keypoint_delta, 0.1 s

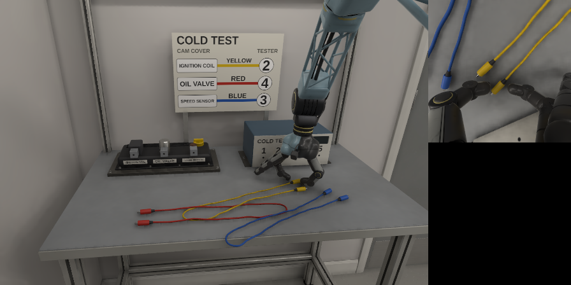R 279 487 825, -1 100 2, -86 -2 51, 31, tips 0 -29 158, 30 125 157, 0 26 160, -30 125 157. Camera 498, 0 39 92, 100 -1 0

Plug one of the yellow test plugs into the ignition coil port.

R500502500496500503504500498t500500500i500500500m500500500r500500500
